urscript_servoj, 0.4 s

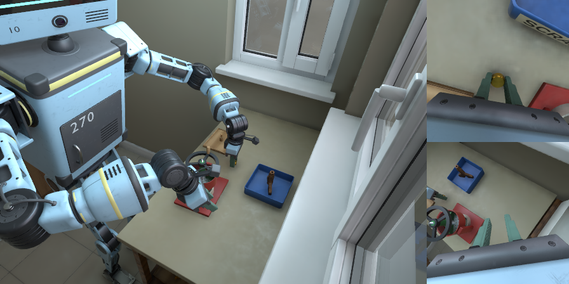R joints 93 29 -80 88 -103 64 13, 580 -63 237, 33 40 -86, 73 -69 -4, 30. L joints 67 48 -73 85 -113 77 43, 486 332 18, 1 0 -100, 13 -99 0, 27. Torso joints 496. Base. Camera 808 -501 877, -35 68 -64, 88 47 2
servoj([1.6261, 0.5137, -1.3976, 1.5428, -1.7926, 1.1159, 0.2235]) # right
rq_move(186) # right
servoj([1.1669, 0.8415, -1.2720, 1.4755, -1.9653, 1.3428, 0.7428]) # left
rq_move(192) # left
set_torso([0.496])
set_base([0.000, 0.000, 0.0000])

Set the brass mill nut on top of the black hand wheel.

servoj([1.2411, 0.8891, -1.2335, 1.5941, -1.9162, 1.4653, 0.7908]) # left
rq_move(255) # left
set_base([0.000, 0.000, -0.0001])
